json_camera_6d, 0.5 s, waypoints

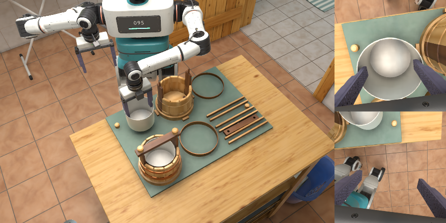R -307 -207 1401, 2 59 81, -96 25 -15, 128. L -130 -11 1426, 3 58 81, 86 -43 28, 105. Base. Camera 1282, -2 -58 -81
{"right": {"position": [-0.307, -0.207, 1.401], "rotation": [0.289, 0.771, -0.567, -0.957, 0.246, -0.154], "gripper": 0.128}, "left": {"position": [-0.130, -0.011, 1.426], "rotation": [-0.511, -0.692, 0.510, 0.859, -0.429, 0.280], "gripper": 0.105}, "base": [0.000, 0.000, 0.000]}

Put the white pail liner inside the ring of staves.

{"right": {"position": [-0.307, -0.207, 1.401], "rotation": [0.289, 0.771, -0.567, -0.957, 0.246, -0.154], "gripper": 0.128}, "left": {"position": [-0.130, -0.017, 1.416], "rotation": [-0.511, -0.691, 0.510, 0.859, -0.428, 0.281], "gripper": 0.106}, "base": [0.000, 0.000, 0.000]}
